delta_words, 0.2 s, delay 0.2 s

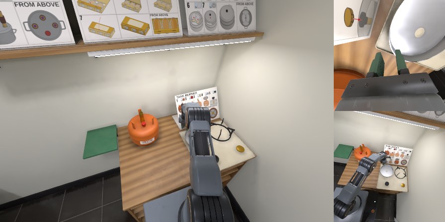R 148 744 655, 7 100 -5, 84 -8 -53, 30. Base. Camera 842, 0 66 75, 100 0 0

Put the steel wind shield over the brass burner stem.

R right 1 down 15 near 1 ccw 2 tipright 1 B500500500
